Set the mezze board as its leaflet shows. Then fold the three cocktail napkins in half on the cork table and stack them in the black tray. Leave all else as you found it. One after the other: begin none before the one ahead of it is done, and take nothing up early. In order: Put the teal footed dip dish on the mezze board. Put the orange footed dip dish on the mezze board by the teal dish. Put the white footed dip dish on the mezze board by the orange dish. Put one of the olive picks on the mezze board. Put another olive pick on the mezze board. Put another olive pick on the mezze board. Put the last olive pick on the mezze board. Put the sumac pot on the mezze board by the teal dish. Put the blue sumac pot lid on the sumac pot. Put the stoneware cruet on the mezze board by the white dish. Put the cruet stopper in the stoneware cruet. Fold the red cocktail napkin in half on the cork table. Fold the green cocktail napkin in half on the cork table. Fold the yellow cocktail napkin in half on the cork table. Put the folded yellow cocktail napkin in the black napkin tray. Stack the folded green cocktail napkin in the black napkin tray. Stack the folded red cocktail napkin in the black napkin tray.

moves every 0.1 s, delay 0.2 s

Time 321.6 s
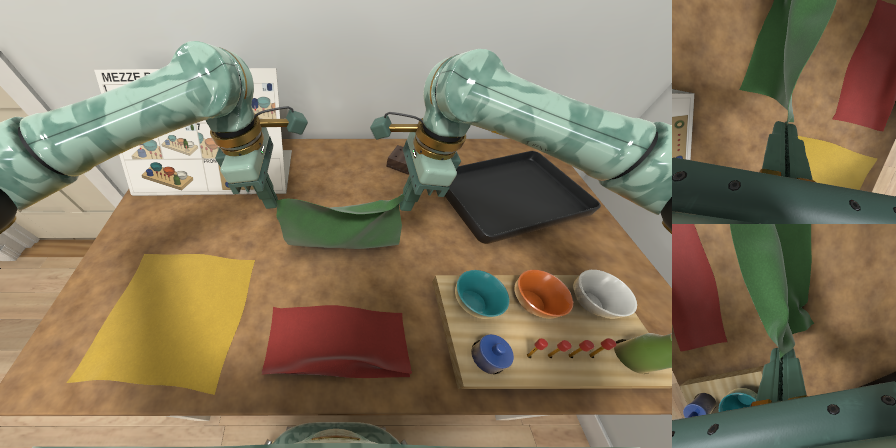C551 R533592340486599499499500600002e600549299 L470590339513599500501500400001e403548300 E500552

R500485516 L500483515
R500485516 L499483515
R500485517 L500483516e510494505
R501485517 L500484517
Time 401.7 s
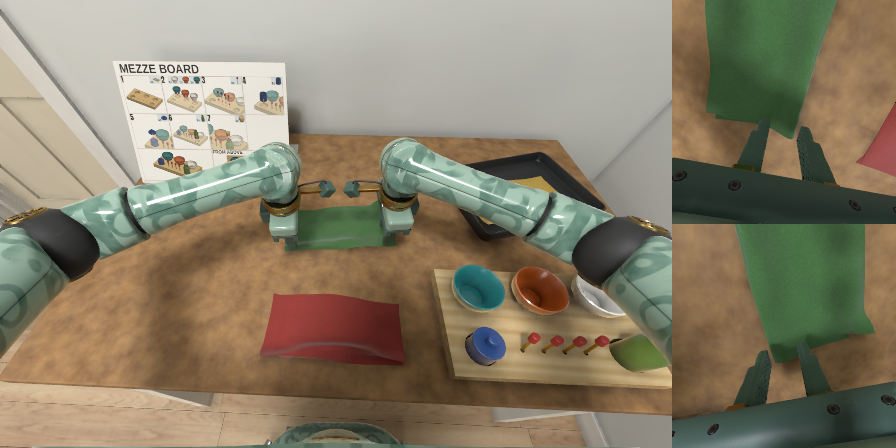C551 R529624347499599512493488599037e588570297 L475624343499599512507512401036e414568299 E500552

R502507498 L501508496
R502508498 L501508496501500500500
R502509498 L501509497
R501509498 L500509498
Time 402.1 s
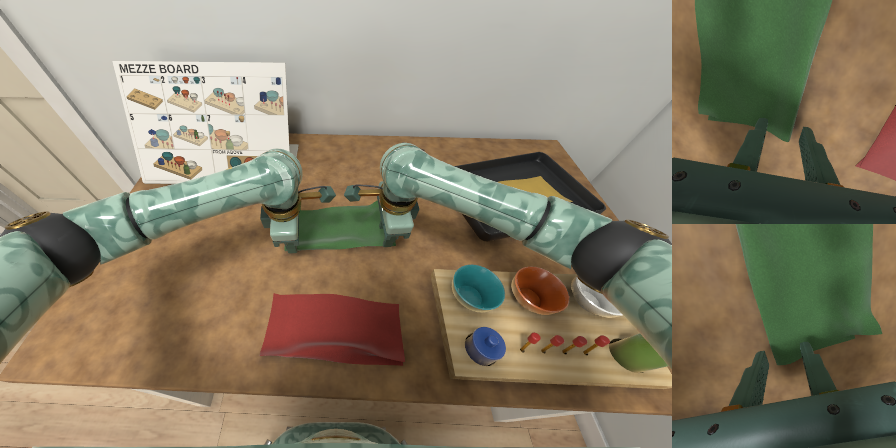C551 R529626346499599512493488599037e588571297 L475627342499599512507512401037e414569298 E500552

R500508498501500500500 L500509498
R500507499 L500507499
R500505499 L500505500
R500503500 L500503500
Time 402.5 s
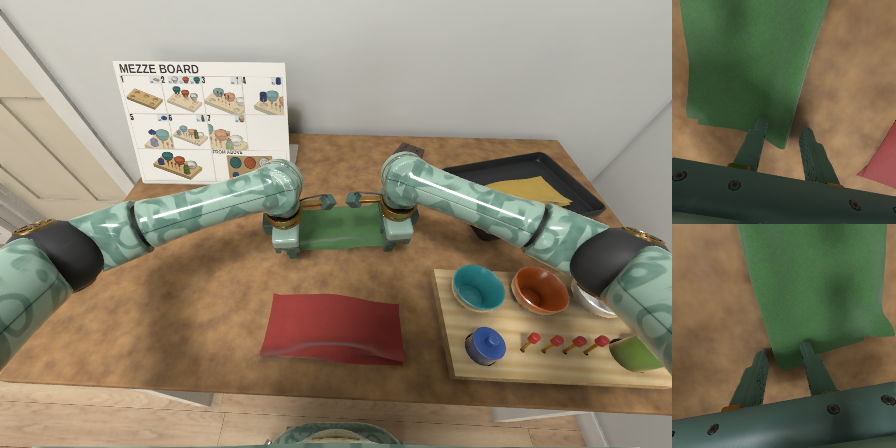C551 R530630346499599513493487599037e588573295 L475631341499599513507513401037e414571297 E500552

hold
R500501499
R500500499
hold
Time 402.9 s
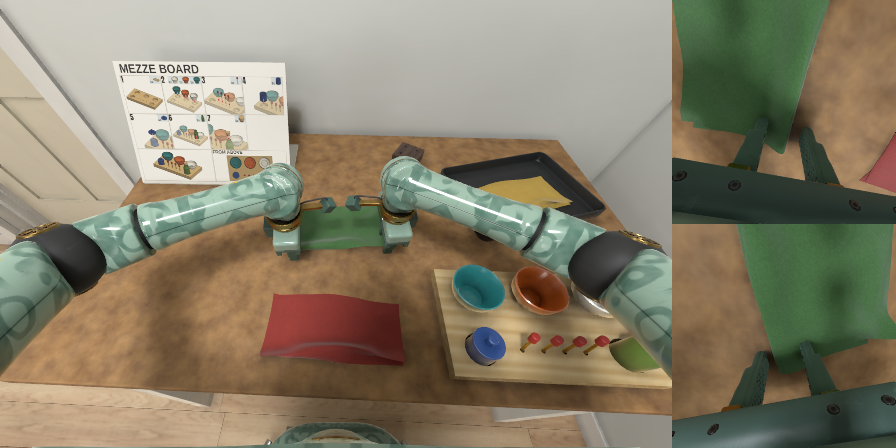C551 R530632346499599513493487599037e588574295 L475632341499599513507513401037e415572297 E500552

hold
L500500499
R500500498 L500500498
R500500496 L500500496
R500500494 L500499495
R500500493 L500499494
R501500493 L500500494
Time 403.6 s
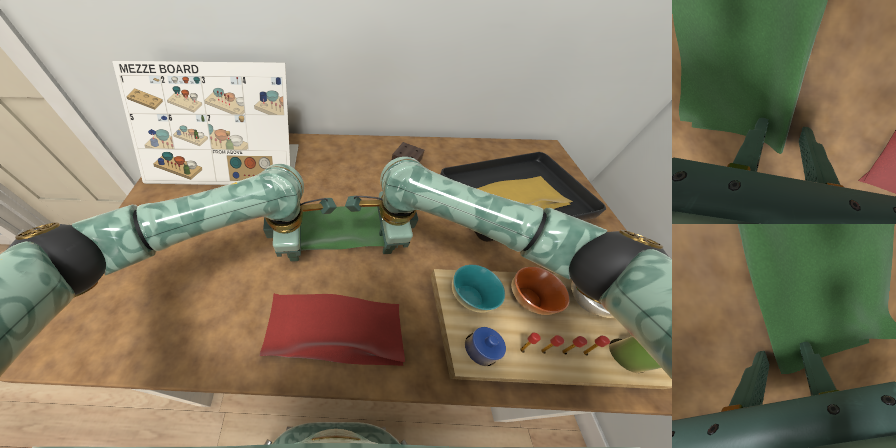C551 R530632345499599513493487599037e588574295 L475632340499599513507513401037e414572296 E500552

R501500493 L501500494
R501500493 L501499494
R501500493 L501499494
R500500493 L500500495
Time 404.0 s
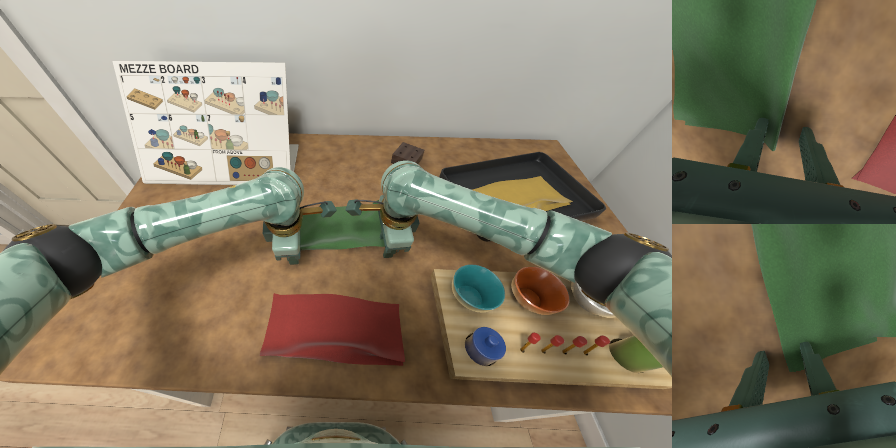C551 R530632342499599513493487599037e590574294 L475632338499599513507513401037e414572296 E500552

R500500495 L500500496
R500500497
hold
hold
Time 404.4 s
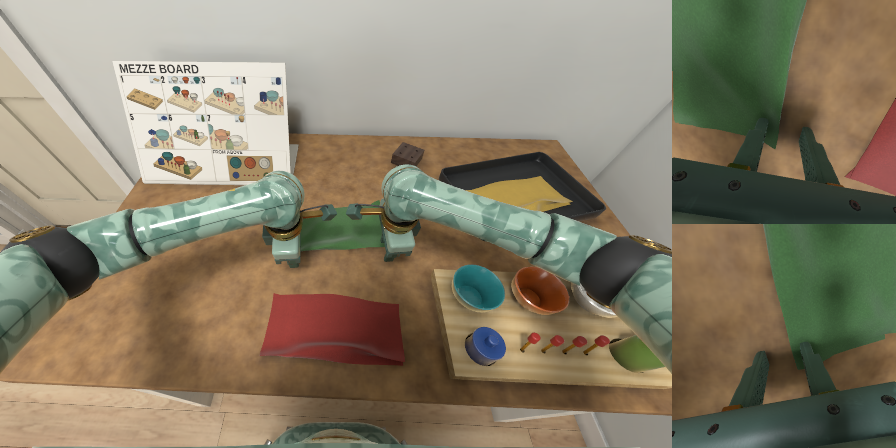C551 R530632340499599513493487599037e591574293 L475632336499599513507513401037e413572296 E500552

R500499500499500500500
R500498501
R500497503499500500500
R500496505499500500500
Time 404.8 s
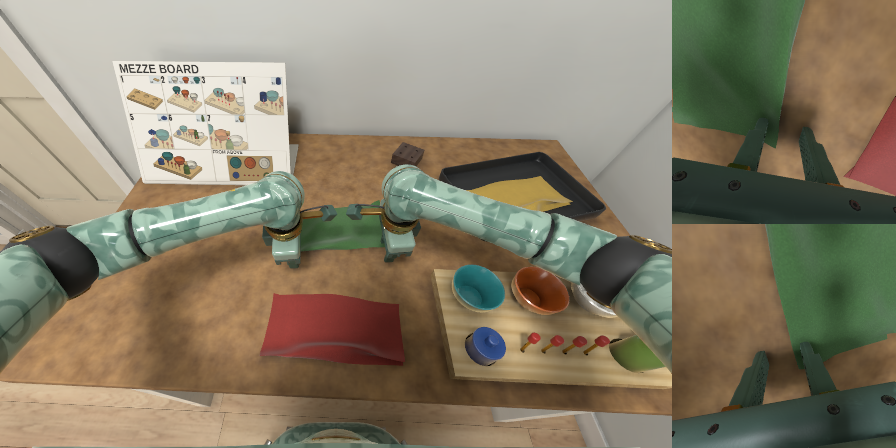C551 R530632340499599512493488599037e591574293 L476632336499599513507513401037e413572296 E500552

R499497507498500500500
R499498508498500500500
R500499508498500500500
R500499508498500500500
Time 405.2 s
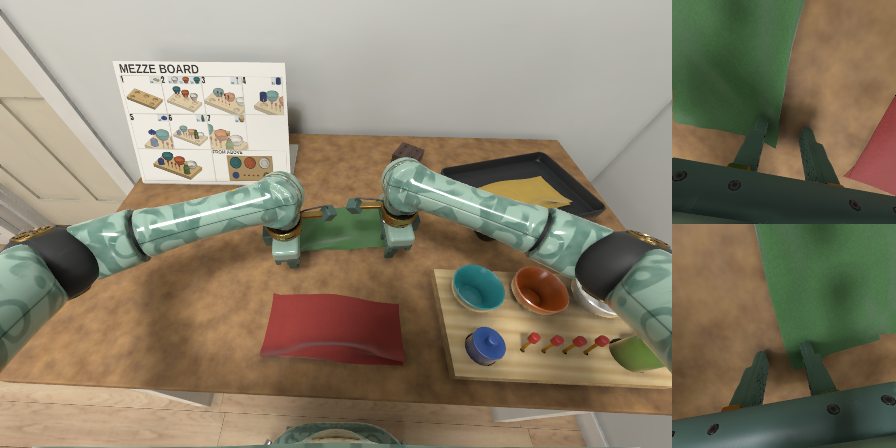C551 R530631342499600510493490599037e589573295 L476632336499599513507513401037e413572296 E500552

R499501506
R499503504499500499500
R500504502
R500503501
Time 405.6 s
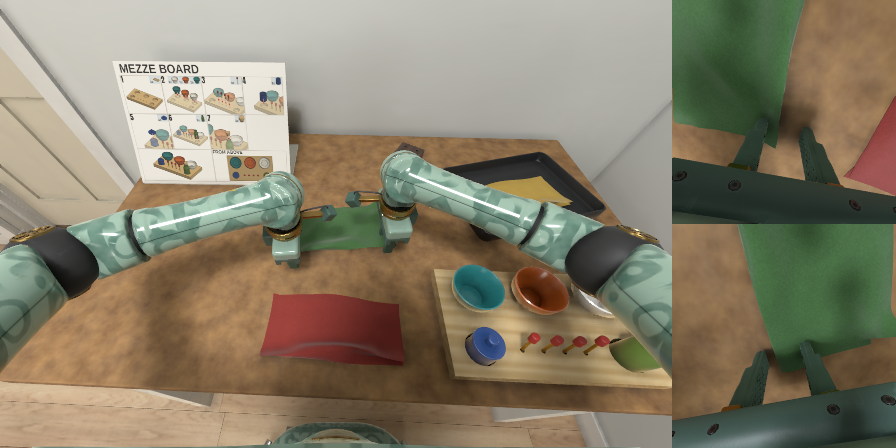C551 R530631345499600507493493599037e587572296 L476632336499599513507513401037e413572296 E500552

hold
R500500499
hold
R500500497
R501500496
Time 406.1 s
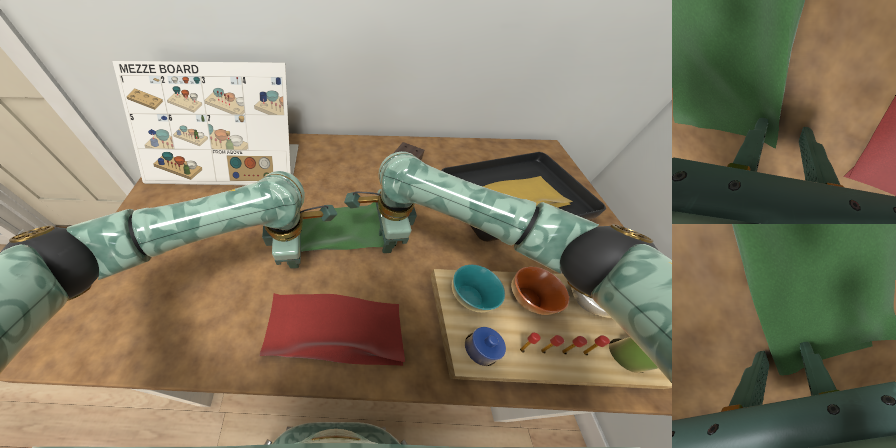C551 R530632346500600507493493600037e586573296 L476632336499599513507513401037e413572296 E500552

R501500494
R501500493
R501500493
R501500493
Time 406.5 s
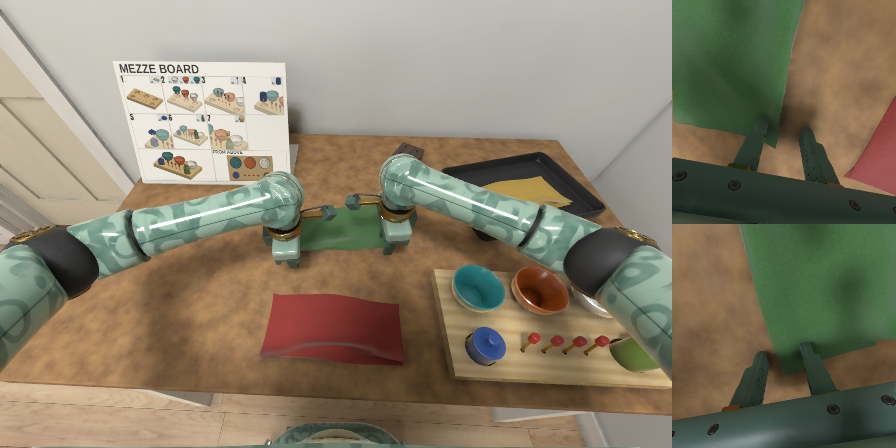C551 R530632344500600507493493600037e587573296 L476632336499599513507513401037e413572296 E500552

R500500492
R500500493
R500500494
R501500495
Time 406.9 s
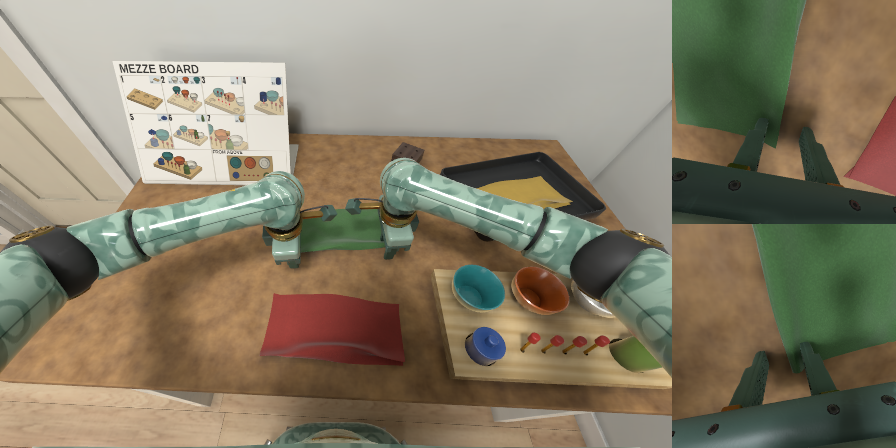C551 R530632341500600507493493600038e588573295 L476632336499599513507513401037e413572296 E500552

hold
R500500498
hold
hold
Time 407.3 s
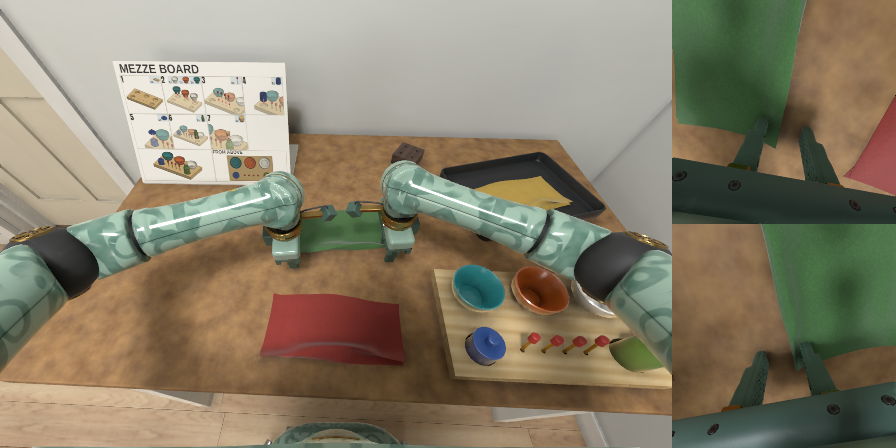C551 R530632340500600507493493600038e589573295 L476632336499599513507513401037e413573296 E500552

hold
R500500500500500500497 L500500500500500500497
R500500501 L500501501
R500500502500500500497 L500501502500500500497
hold
R500501502500500500497 L500501502499500500497
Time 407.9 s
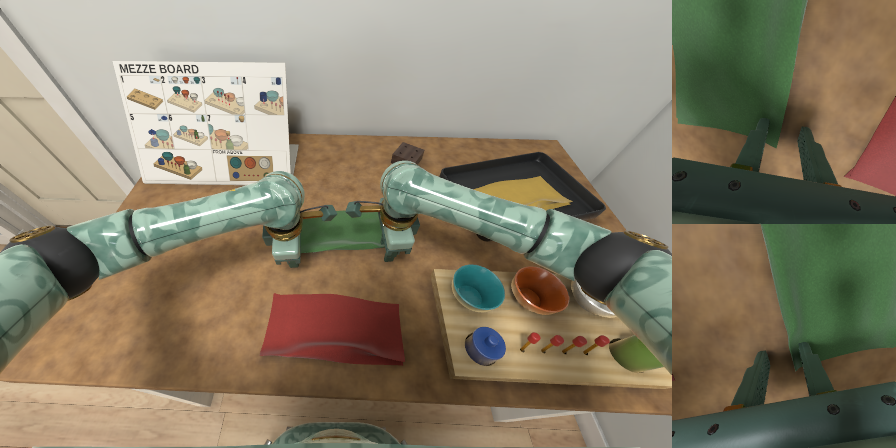C551 R530632340500600507493493600035e589573295 L476632336499599513507513401034e413573296 E500552

L500501502
R500500501500500500497 L500500502500500500497
R500500501 L500500502
R500500502500500500497 L500501502500500499497
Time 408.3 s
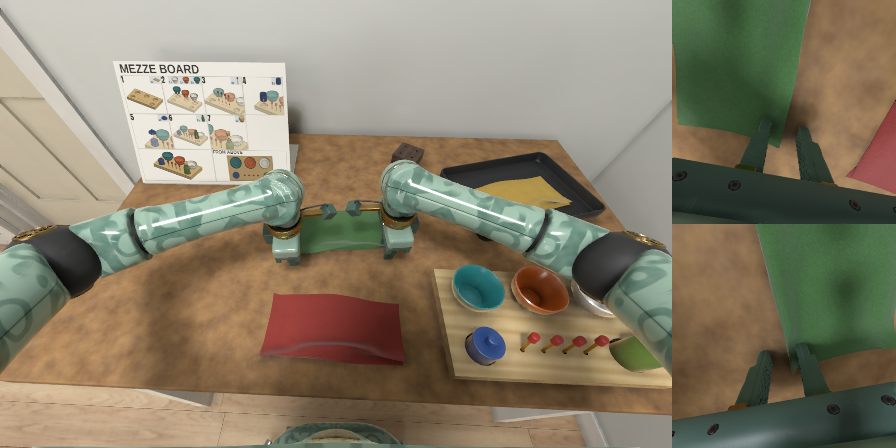C551 R530632341500600507493493600029e589574295 L475633337499599511507511401029e413572296 E500552

L500501502
R500500502500500500497 L500501502500500500497
hold
R500500502500500500497 L500501502500500500497
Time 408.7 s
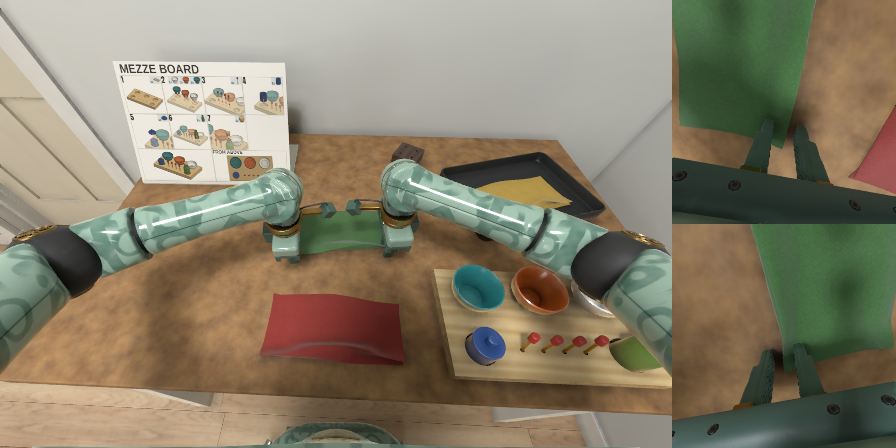C551 R530632341500600507493493600023e589573295 L475633338499599511507511401024e414572296 E500552

L500501502
R500500501500500500497 L500500502500500500497
R500500502 L500501503
R500500502500500500497 L500501502500500500497
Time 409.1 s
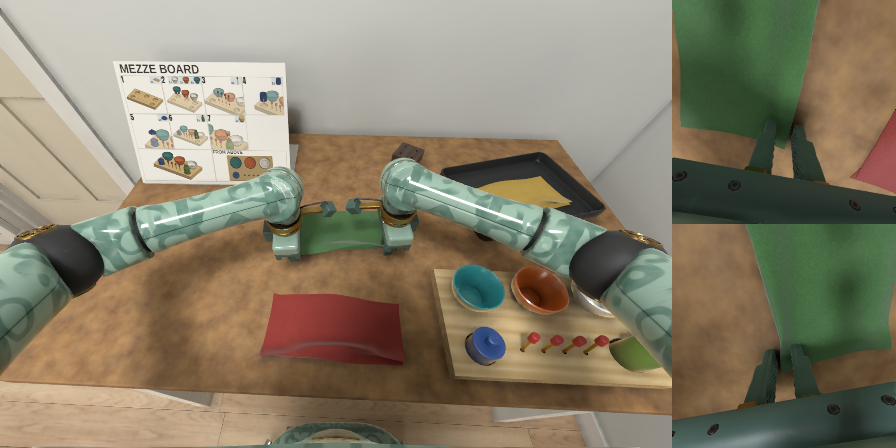C551 R530632342500600507493493600018e588573295 L475633338499599510507510401018e414572296 E500552

L500500502
R500501501500500500497 L499500502500500500497
R500501502 L499501502
R500501501500500500497 L499501502500500500497
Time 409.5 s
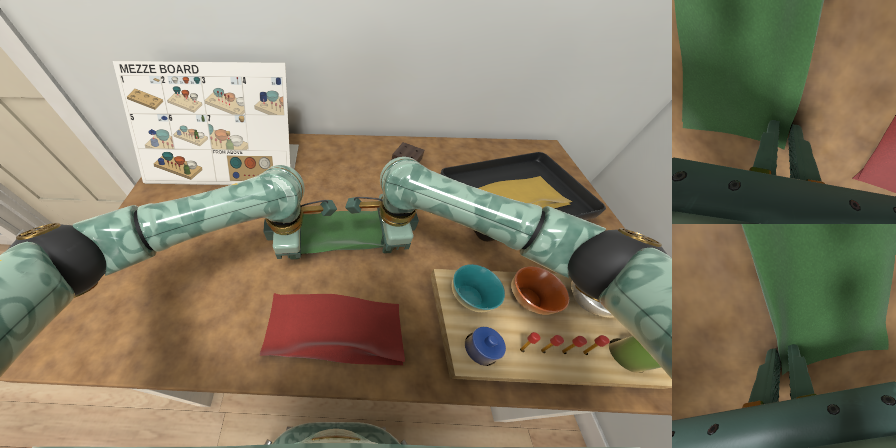C551 R530632343500600507493493600011e588573295 L475633339499599510507510401013e415572297 E500552

R500501502 L500501502
L499503503
R500501502 L499503503499500500500
R499501503 L499503503499500500497
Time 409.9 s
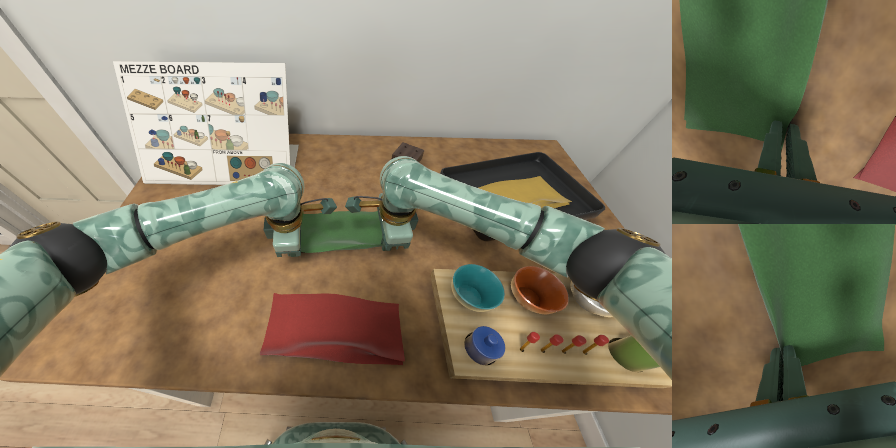C551 R530632343500600507493493600002e587573296 L475632340499600510507510401007e415572297 E500552

L499503504
R500501502 L499506500
R500501502 L498506500
hold
